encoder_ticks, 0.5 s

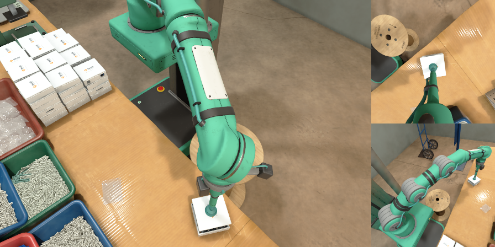R joints -64 62 7 42 -23 82 70, 381 674 47, 0 0 -100, 49 87 0, 0. Torso joints 524. Camera 586 799 757, -39 -44 -81, -75 67 0
1315,2756,2122,2527,1784,2980,2848,0,524

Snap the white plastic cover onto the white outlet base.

1316,2756,2124,2528,1785,2976,2847,0,524
